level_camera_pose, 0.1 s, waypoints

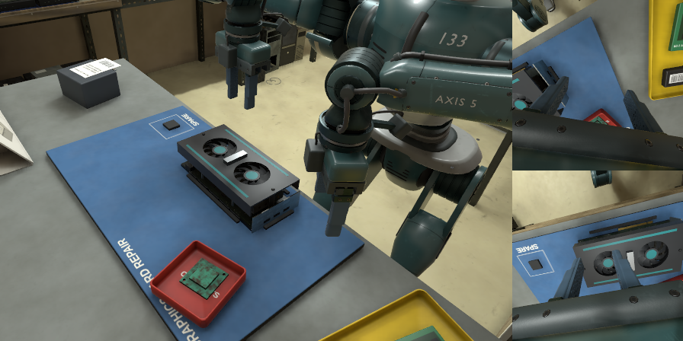R -12 373 698, 0 100 0, 65 0 -76, 44. L 129 403 422, 0 100 -1, 4 -1 -100, 84. Base. Camera 544, 3 63 78, 100 -5 0
R497593424500600500565500424044 L532601355500600499504499400084 B500500500

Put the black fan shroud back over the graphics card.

R497592426500600500565499424044 L532601355500600500504500400084
